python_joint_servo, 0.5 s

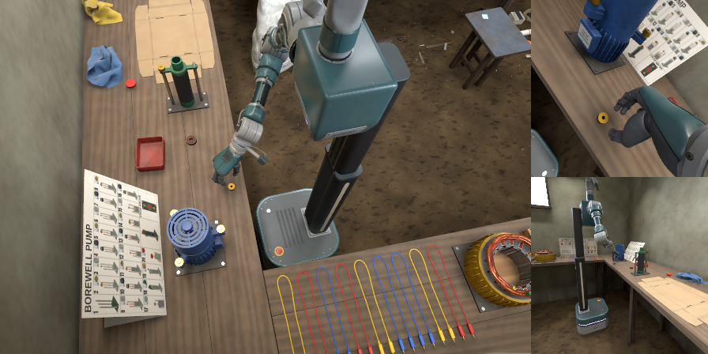R joints -2 40 -57 116 -8 -53 50, 309 -51 856, -1 1 -100, 92 38 0, 36, tips 14 22 125, 24 72 126, 6 72 125, -10 40 65, -22 39 59. Torso joints 896. Base. Camera 344 518 2036, -13 -41 -90, -97 23 3
arm.servo_j([-0.037, 0.705, -0.996, 2.024, -0.145, -0.921, 0.868])
arm.gripper.move(0.036)
arm.move_thumb(0.014, 0.022, 0.125)
arm.move_index(0.024, 0.072, 0.126)
arm.move_middle(0.006, 0.072, 0.125)
arm.move_ring(-0.010, 0.040, 0.065)
arm.move_little(-0.022, 0.039, 0.059)
torso.move(0.896)
base.move(0.000, 0.000, 0.000)

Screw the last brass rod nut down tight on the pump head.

arm.servo_j([-0.042, 0.627, -1.026, 1.903, -0.218, -0.866, 0.898])
arm.move_thumb(0.014, 0.021, 0.124)
arm.move_middle(0.006, 0.073, 0.125)
arm.move_ring(-0.010, 0.041, 0.065)
arm.move_little(-0.022, 0.039, 0.060)
